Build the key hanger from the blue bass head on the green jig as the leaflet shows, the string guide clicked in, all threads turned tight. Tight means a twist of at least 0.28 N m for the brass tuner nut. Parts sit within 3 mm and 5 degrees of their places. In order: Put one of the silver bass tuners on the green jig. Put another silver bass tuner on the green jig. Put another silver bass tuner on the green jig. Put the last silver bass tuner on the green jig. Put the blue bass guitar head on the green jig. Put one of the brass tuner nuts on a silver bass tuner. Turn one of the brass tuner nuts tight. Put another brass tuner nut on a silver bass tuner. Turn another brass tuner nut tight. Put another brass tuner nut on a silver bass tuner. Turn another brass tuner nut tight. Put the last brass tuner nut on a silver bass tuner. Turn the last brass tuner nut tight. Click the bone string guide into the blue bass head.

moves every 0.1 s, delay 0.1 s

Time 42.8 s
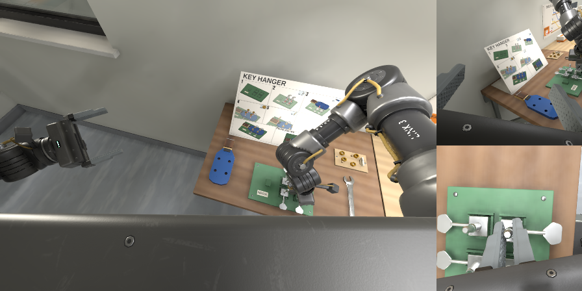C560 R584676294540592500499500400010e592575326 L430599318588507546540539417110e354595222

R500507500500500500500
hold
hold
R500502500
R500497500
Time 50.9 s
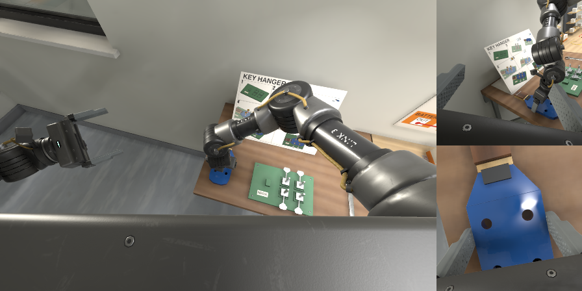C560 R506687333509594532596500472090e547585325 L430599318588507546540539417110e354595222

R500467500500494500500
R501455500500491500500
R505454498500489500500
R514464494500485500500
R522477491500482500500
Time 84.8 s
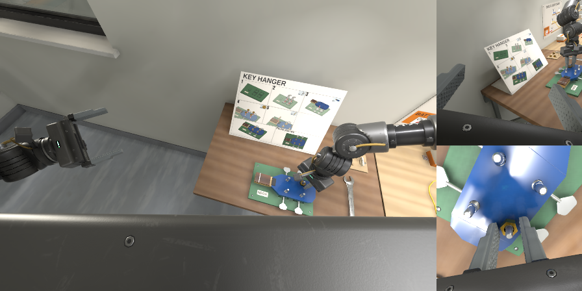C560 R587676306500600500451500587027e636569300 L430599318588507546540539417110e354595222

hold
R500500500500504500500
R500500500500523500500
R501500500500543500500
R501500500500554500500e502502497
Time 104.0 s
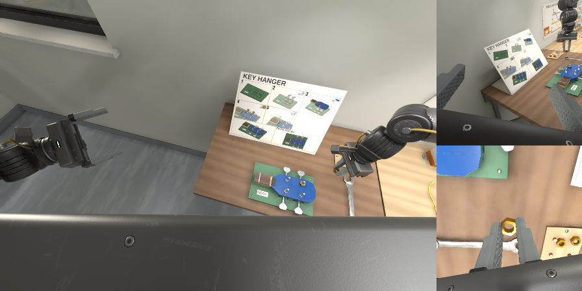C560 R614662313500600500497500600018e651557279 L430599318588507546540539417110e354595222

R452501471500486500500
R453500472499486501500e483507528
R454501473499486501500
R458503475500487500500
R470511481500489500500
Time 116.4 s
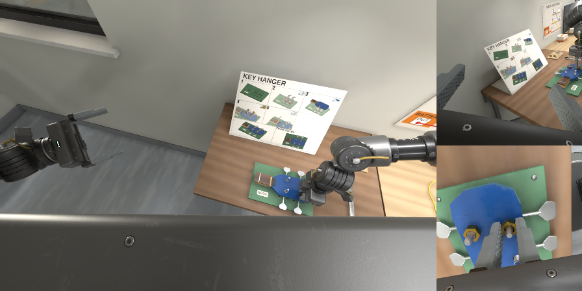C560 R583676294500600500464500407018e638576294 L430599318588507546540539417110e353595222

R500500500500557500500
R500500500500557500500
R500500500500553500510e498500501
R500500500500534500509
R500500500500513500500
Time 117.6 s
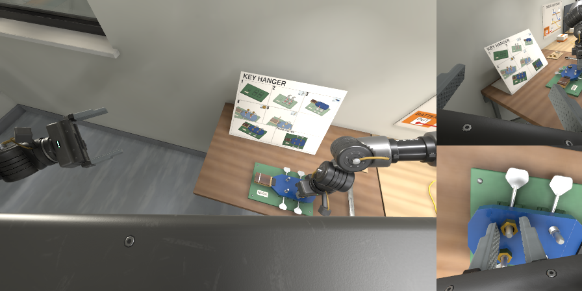C560 R583676293500600500400500491027e638577294 L430599318588507546540539417110e354595222

R500500500500444500500
R500500500500444500500e499497503
R500500500500444500500
R500500501500443500500
R500500500500443500500
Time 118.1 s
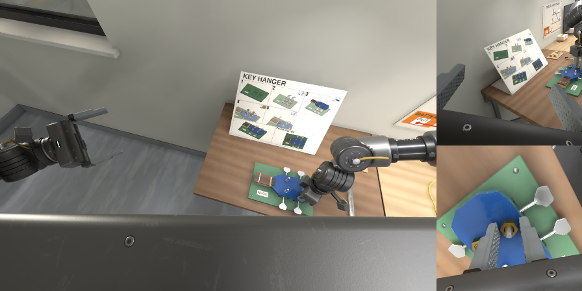C560 R583676294500600500445500416027e638576294 L430599318588507546540539417110e353595222

R500500500500443500500
R500499499500444500500e498497503
R500500500500444500500
R500500500500444500500
R500500500500444500500
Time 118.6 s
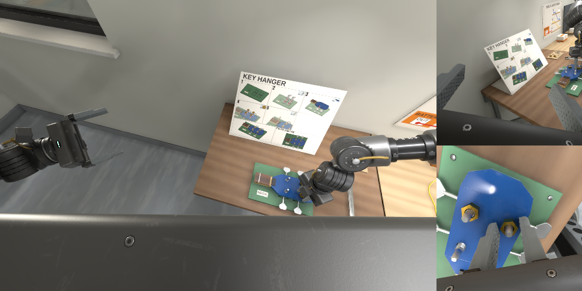C560 R583676294500600500542500409027e637576295 L430599318588507546540539417110e354595222

R500499500500444500500e499497503
R500500500500444500500
R500500500500444500500
R500500500500443500500e499498502
R500500500500444500500
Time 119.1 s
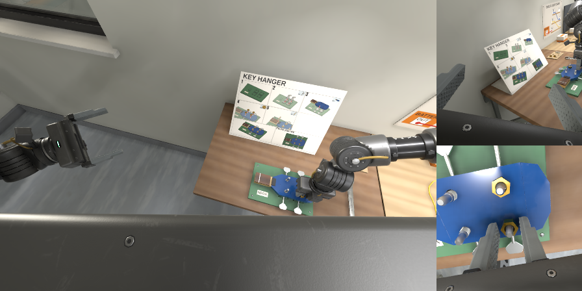C560 R583676294500600500599500487027e637575296 L430599318588507546540539417110e354595222

R500500500500443500500
R500500500500443500500e499498502
R500500500500444500500
R500500500499444500500
R500500500499444500500
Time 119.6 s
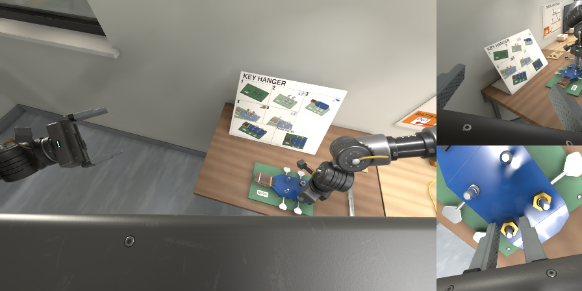C560 R583676294500600500571499570027e636574297 L430599318588507546540539417110e353595222

R500500500500444500500e500497502
R500500500500444500500
R500500500500444500500
R501500500500447500500
R501500499500466500500e501497501
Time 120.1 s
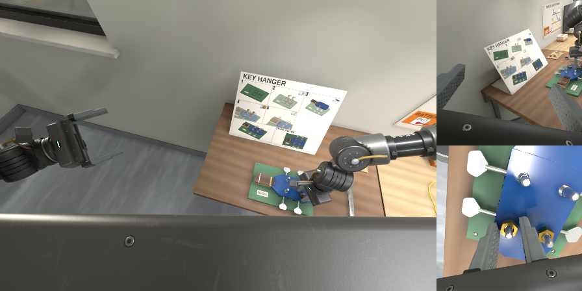C560 R583676294501600500469500595027e636574298 L430599318588507546540539417110e354595222

hold
hold
R499499501499500500473
hold
hold
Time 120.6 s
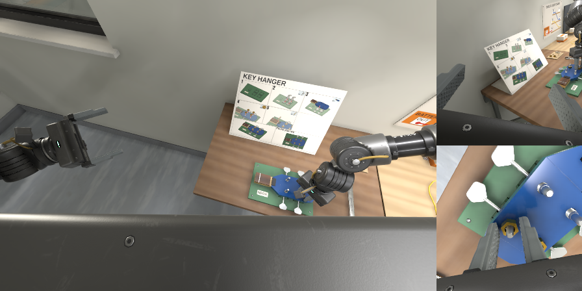C560 R583676293500600500442500581027e636573298 L430599318588507546540539417110e354595222

hold
R500501500501504500500
R500500500501523500500
R500500500500543500500
R500501500500554500500
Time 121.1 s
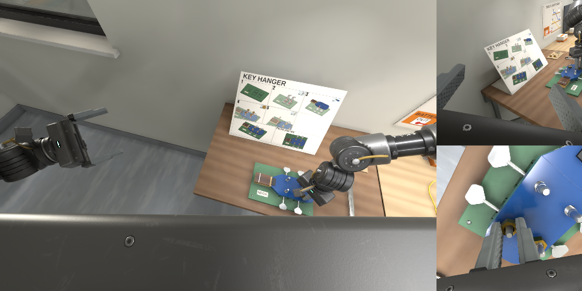C560 R583676294500600500452500588018e636573298 L430599318588507546540539417110e354595222

R500500500500556500500e502501498
R500500500500556500500
R500500500500556500500
R500500500501557500500e500501499
R500500500500557500500
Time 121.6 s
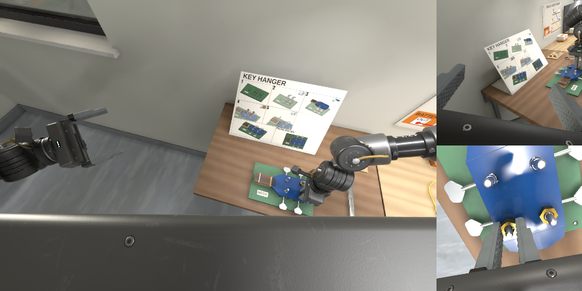C560 R583676294500600500547500588018e637574297 L430599318588507546540539417110e354595222

R500500500500556500500
R500500500500556500500
R500500500500556500500
R500500500500557500500e499501500
R500500500500557500500
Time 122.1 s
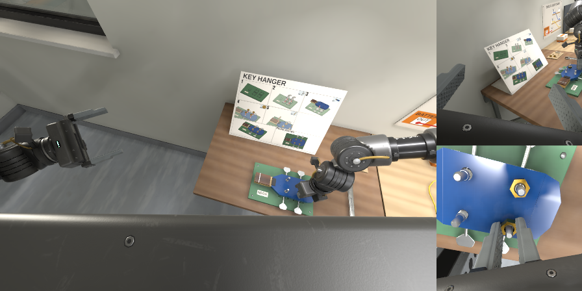C560 R583676294500600500600500508018e637575295 L430599318588507546540539417110e353595222

R500500500500556500500
R500500500500556500500
R500500500500557500500e499499501
R500500500500556500500
R500500500500557500500
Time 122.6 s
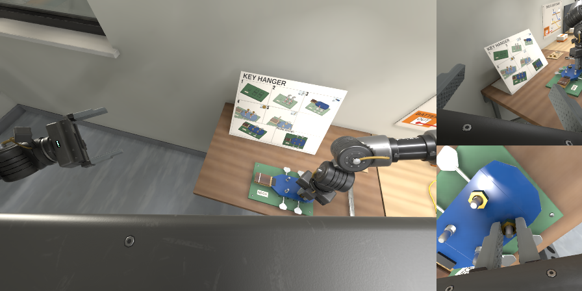C560 R583676294500600500560500420018e638576295 L430599318588507546540539417110e353595222

R500500500500557500500
R500500500500557500500
R500500500500556500500e499501500
R500500500500556500500
R500500500500557500500
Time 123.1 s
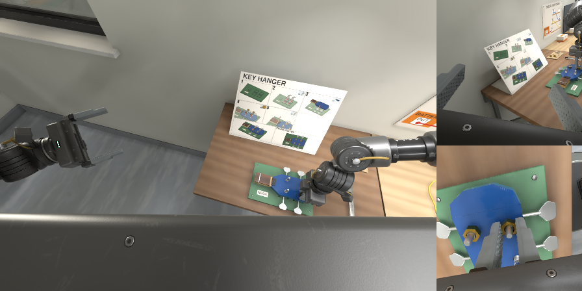C560 R583676294500600500464500407018e638577294 L430599318588507546540539417110e353595222

R500500500500556500500
R500500500500556500500e498501500
R500500500500552500510
R500500500500534500509
R500500500500514500500
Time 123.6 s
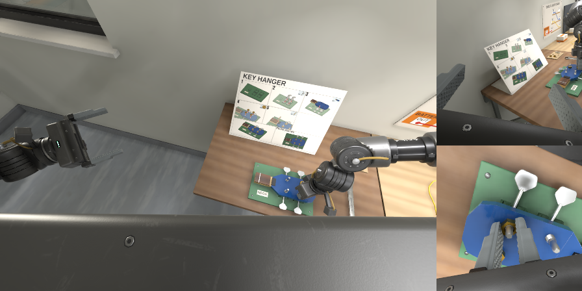C560 R583676294500600500402500479018e638577293 L430599318588507546540539417110e353595222

hold
hold
hold
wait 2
R500500500500477500500
R500500500500455500500e498498503
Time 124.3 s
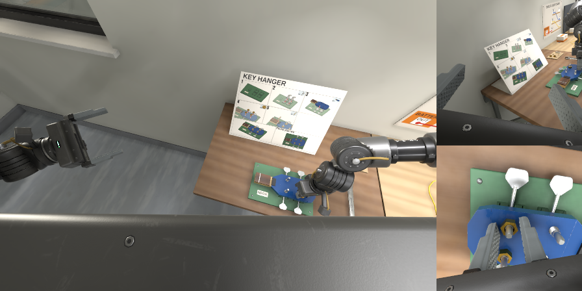C560 R583676293500600500400500491027e638578293 L430599318588507546540539417110e354595222

R500500500500444500500
R500500500500443500500
R500500500500444500500
R500500500500444500500e499497503
R500500500500444500500
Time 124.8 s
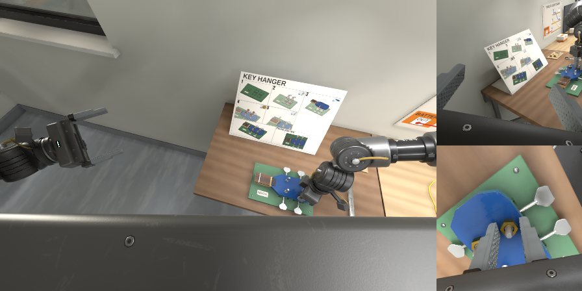C560 R583676294500600500446500416027e638577294 L430599318588507546540539417110e354595222

R500500501500444500500
R500500500500444500500
R500500499500443500500e499497503
R500500499500443500500
R500500500500444500500
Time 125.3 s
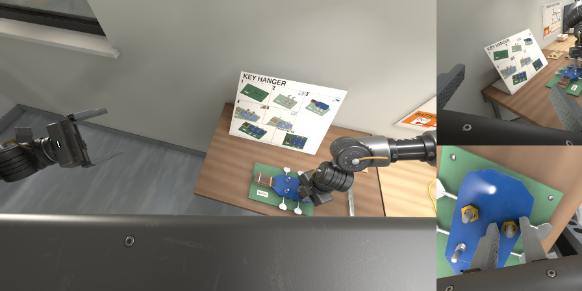C560 R583676293500600500542500409027e637576295 L430599318588507546540539417110e354595222

R500500500500444500500
R501500500500444500500e499497502
R500499500500444500500
R500499501500444500500
R500500500500444500500
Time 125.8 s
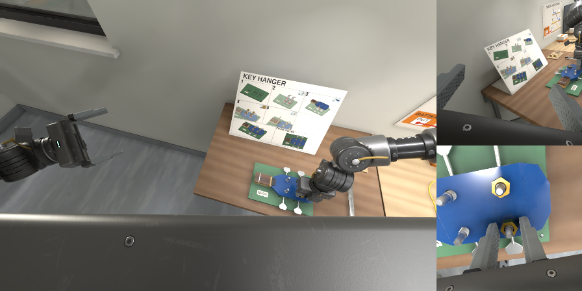C560 R583676294500600500599500487027e637575296 L430599318588507546540539417110e353595222

R500500500500444500500e499498502
R500500499500444500500
R500500500499443500500
R500500500499443500500
R500500501500443500500e499497503
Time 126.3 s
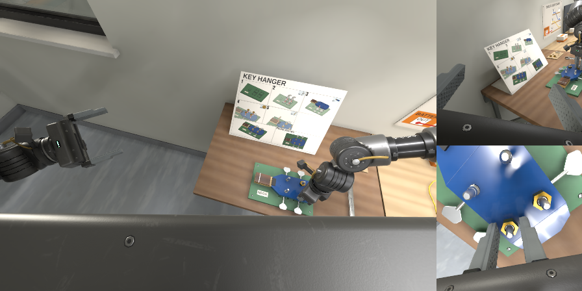C560 R583676293500600500572500570027e637574297 L430599318588507546540539417110e353595222

R500500500500444500500
R500500500500445500500
R500500499500443500500e500498501
R500500500500447501500
R500500500499466500500
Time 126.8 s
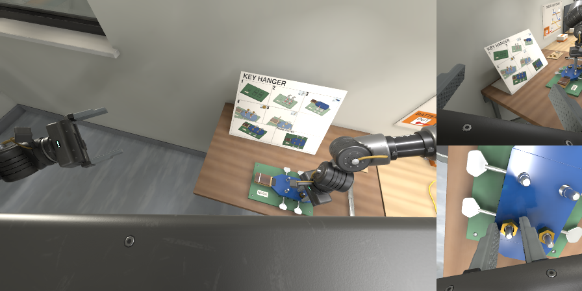C560 R583676293501600500469500595027e636574298 L430599318588507546540539417110e354595222

R501500500500487500500
hold
R500500500500500500473
hold
hold
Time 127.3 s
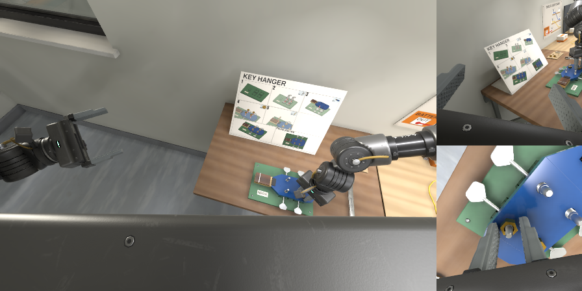C560 R583676294500600500442500581027e636573298 L430599318588507546540539417110e354595222

hold
R500500500500504500500
R500500500500523500500
R500500500500543500500e502500499
R500500500500554500500
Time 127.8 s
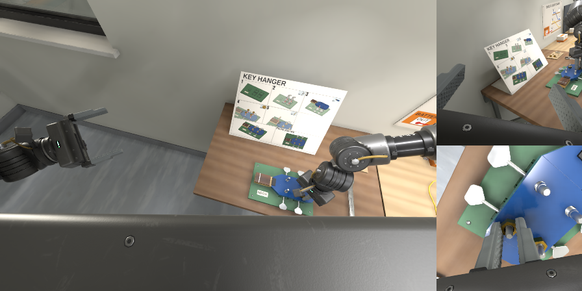C560 R583676294500600500452500588018e636574298 L430599318588507546540539417110e354595222

R500500500500556500500
R500500500501557500500e501501498
R500500500501556500500
R500500500500556500500
R500500500500557500500
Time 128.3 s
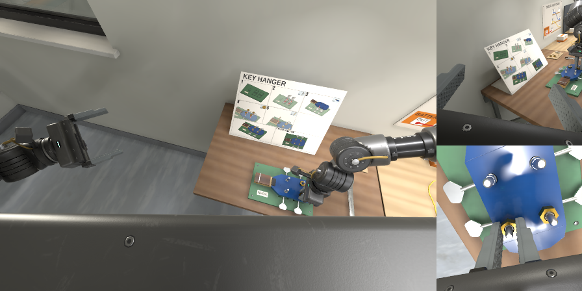C560 R583677294500600500547500588018e636574297 L430599318588507546540539417110e354595222

R500500500500556500500e499501500
R500500500500556500500
R500500500500556499500
R500500500500556499500
R500500500501556500500e500501499
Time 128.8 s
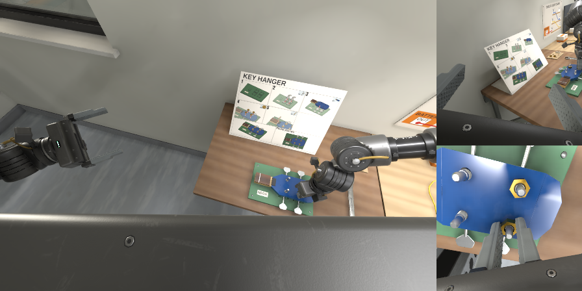C560 R583676294500600500600500507018e637575296 L430599318588507546540539417110e353595222

R500500500501557500500
R500500500500556500500
R500500500500556500500
R500500500500557500500
R500500500500557500500e499500500
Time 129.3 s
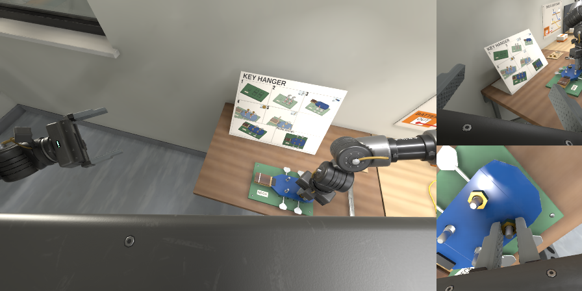C560 R583676294500600500560500420018e638576295 L430599318588507546540539417110e353595222

R500500500500556500500
R500500500500556500500
R500500500500556500500
R500500500500557500500e500501500
R500500500500557500500
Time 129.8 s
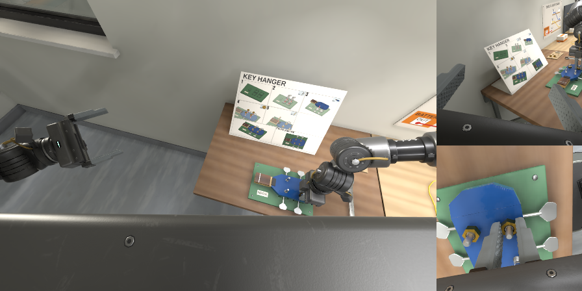C560 R583677294500600500464500407018e638577294 L430599318588507546540539417110e354595222

R500500500500556500500
R500500500500556500500
R500500500500553500510e500500500
R500500500500534500509
hold
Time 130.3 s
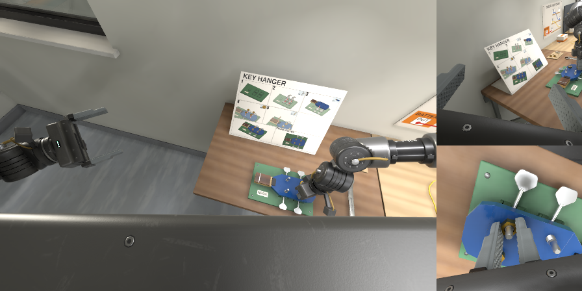C560 R583677294500600500402500479022e638578293 L430599318588507546540539417110e353595222

R500500500500502500500
hold
hold
R500500499500477500500
R500500499500455500500
R500500500500445500500
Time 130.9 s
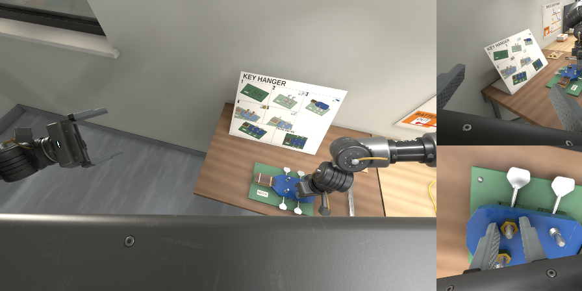C560 R583677294500600500402500480027e638578293 L430599318588507546540539417110e354595222

R500499500500444500500e499496503
R500500500499444500500
R499500500499444500500
R500500501500443500500
R500499500500443500500e500498502
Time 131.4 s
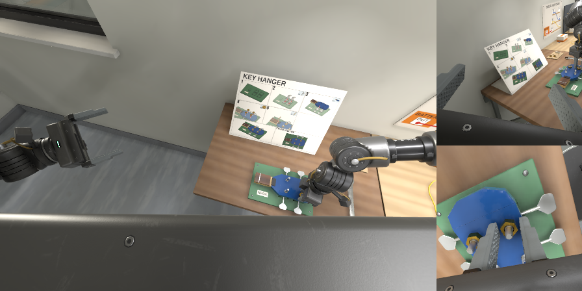C560 R583677293500600500463500407027e638577294 L430599318588507546540539417110e354595222

R500500500500444500500
R500500500500444500500
R501500500500444500500e499497502
R501500499500443500500
R500500500500444500500
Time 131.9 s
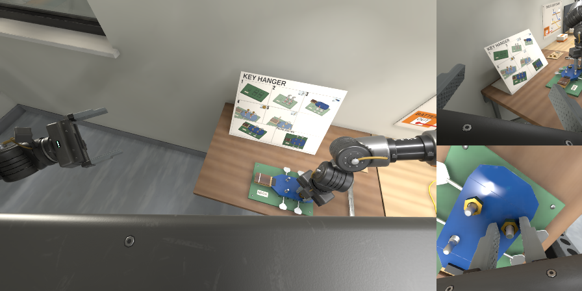C560 R583676294500600500560500420027e637576295 L430599318588507546540539417110e354595222

R500500500500444500500
R500500500500444500500e499497503
R500500500500444500500
R499500500500444500500
R500500499499443500500
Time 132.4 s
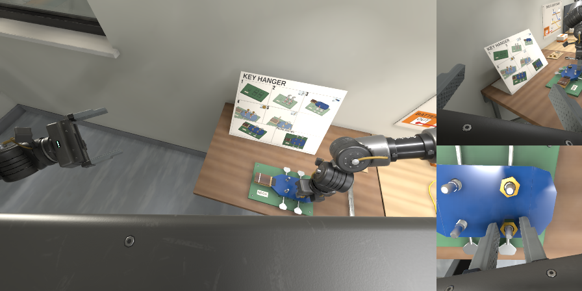C560 R583676294500600500600500507027e637575296 L430599318588507546540539417110e353595222

R500500499499443500500e499497503
R500500500500444500500
R500500501500444500500
R500500500500444500500e500497502
R500499500500444501500
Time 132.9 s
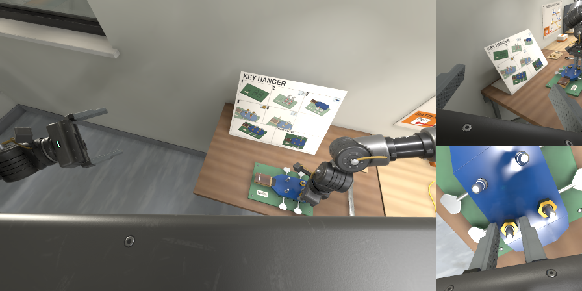C560 R583677293501600500547500588027e636575297 L430599318588507546540539417110e354595222

R500499500500443500500
R500500500500444500500
R500500500499448500500e498497504
R500500500499466500500
R500500500
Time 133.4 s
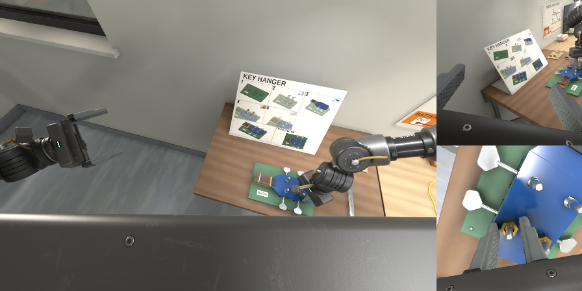C560 R583677294500600500452500588027e636574298 L430599318588507546540539417110e353595222

R500500500500498500500
R500500500500500500473
hold
hold
hold
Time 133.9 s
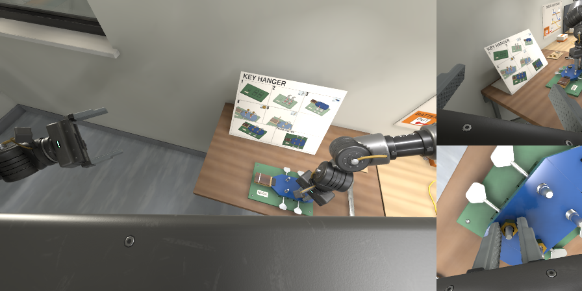C560 R583677294500600500442501581020e636573298 L430599318588507546540539417110e353595222

R500500500500504500500
R501500500500522500500
R501500500501542500500
R500500500501552500500e500501499
R500500500500554500500
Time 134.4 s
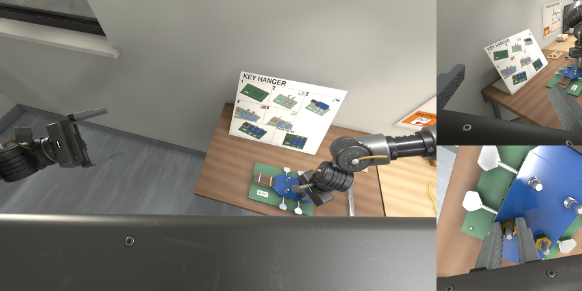C560 R583677294500600500468500595018e636574297 L430599318588507546540539417110e354595222

R500500500500555500500
R500500500500555500500
R500500500500555500500
R500500500500555500500e498500501
R500500500500555499500
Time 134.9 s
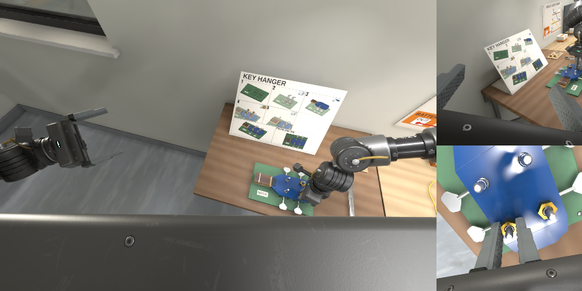C560 R583677294500600500560500580018e637575296 L430599318588507546540539417110e354595222

R500500500500555499500
R500500500500555500500
R500500500500555500500
R500500499500555500500e500501499
R500500499500554500500
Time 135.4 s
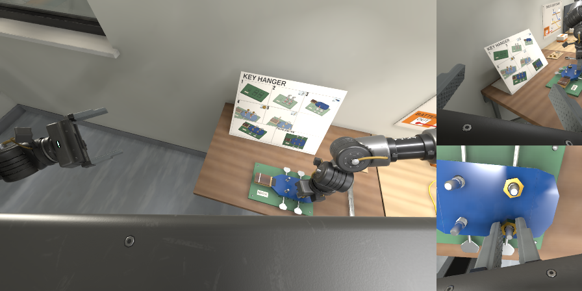C560 R583677294500600500600500494018e637576295 L430599318588507546540539417110e354595222

R500500500500554500500
R500500500500555500500
R500500500500556500500e500501500
R500500500500555500500
R499500500500554500500
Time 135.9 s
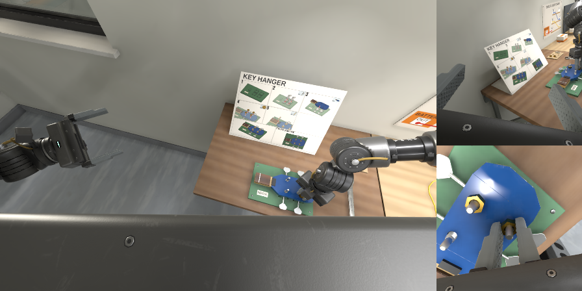C560 R583677294500600500550500414018e638577295 L430599318588507546540539417110e354595222

R499500500500555500500
R499500500500554500500e500500500
R500500500500554500500
R500500500500551500500
R500500500500547500500
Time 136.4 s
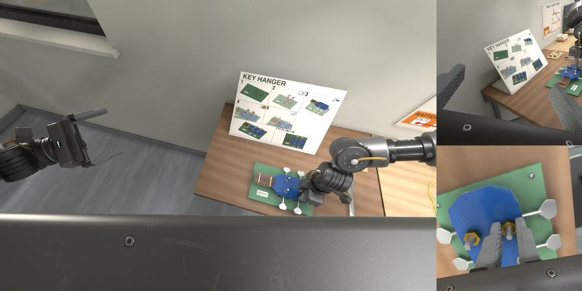C560 R583677294501600500457500410018e637577294 L430599318588507546540539417110e353595222

R500500500500545500500e500500500
R500500500500541500500
R500500500500527500500
R500500500500512500500
hold
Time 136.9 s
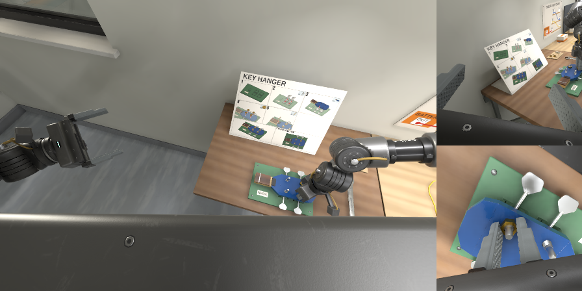C560 R583677294500600500409500458020e638578293 L430599318588507546540539417110e354595222

hold
R500500500500502500510
R500500500500501500507
hold
hold
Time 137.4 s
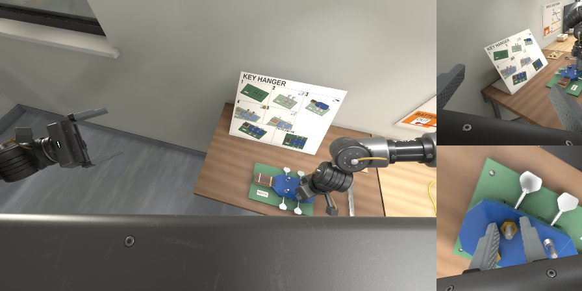C560 R583677294500600500408500460029e638578293 L430599318588507546540539417110e354595222

hold
hold
R500500500500478500500
R500500500500456500500
R500500500500445500500e500497503
R500500500500445500500
